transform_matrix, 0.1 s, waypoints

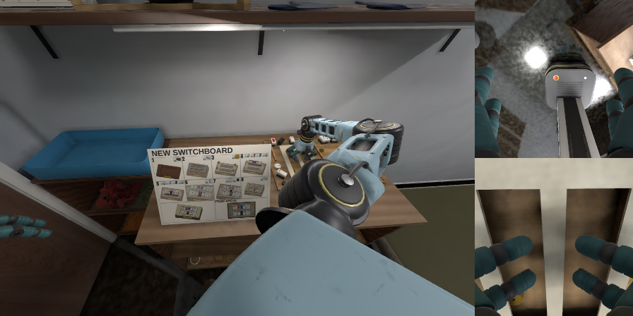R 173 -725 25, -1 -4 -100, -76 -65 3, 34, tips 19 -25 109, 19 25 109, -19 25 110, -19 -25 109. L 523 141 271, 0 0 -100, 0 -100 0, 112, tips 19 66 131, 19 -66 131, -19 -66 131, -19 66 131. Base. Head -54 46. Camera 100 -68 625, 40 -57 -72, -81 -58 0
right matrix: 0.647 -0.762 -0.007 0.173 -0.762 -0.646 -0.044 -0.725 0.029 0.034 -0.999 0.025; gripper: 0.034; thumb: 0.019 -0.025 0.109; index: 0.019 0.025 0.109; middle: -0.019 0.025 0.110; ring: -0.019 -0.025 0.109
left matrix: 1.000 0.000 -0.002 0.523 0.000 -1.000 0.002 0.141 -0.002 -0.002 -1.000 0.271; gripper: 0.112; thumb: 0.019 0.066 0.131; index: 0.019 -0.066 0.131; middle: -0.019 -0.066 0.131; ring: -0.019 0.066 0.131
base: 0.000 0.000 0.000
head: -0.949 0.799

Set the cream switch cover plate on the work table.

right matrix: 0.647 -0.762 -0.005 0.173 -0.761 -0.647 -0.049 -0.726 0.034 0.036 -0.999 0.021; index: 0.019 0.026 0.110; middle: -0.019 0.026 0.110
left matrix: 1.000 0.000 -0.001 0.524 0.000 -1.000 0.000 0.142 -0.001 0.000 -1.000 0.270
head: -0.946 0.799
